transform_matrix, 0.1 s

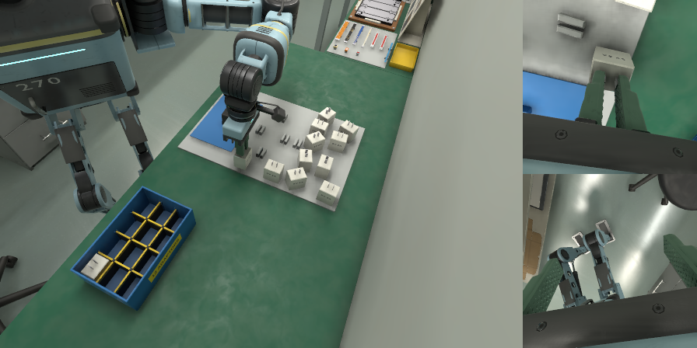R 280 -298 257, 0 0 -100, -26 -97 0, 110. L 429 359 75, 0 0 -100, 68 -73 0, 13. Base. Camera 908 152 682, -51 29 -81, 43 90 5
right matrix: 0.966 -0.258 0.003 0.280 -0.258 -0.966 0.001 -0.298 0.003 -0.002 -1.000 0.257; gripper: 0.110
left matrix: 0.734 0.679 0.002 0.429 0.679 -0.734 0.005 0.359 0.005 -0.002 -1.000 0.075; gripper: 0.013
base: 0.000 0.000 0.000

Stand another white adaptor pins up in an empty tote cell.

right matrix: 0.966 -0.258 0.004 0.280 -0.258 -0.966 0.001 -0.299 0.003 -0.002 -1.000 0.258
left matrix: 0.734 0.679 0.002 0.429 0.679 -0.734 0.005 0.359 0.005 -0.002 -1.000 0.112; gripper: 0.000
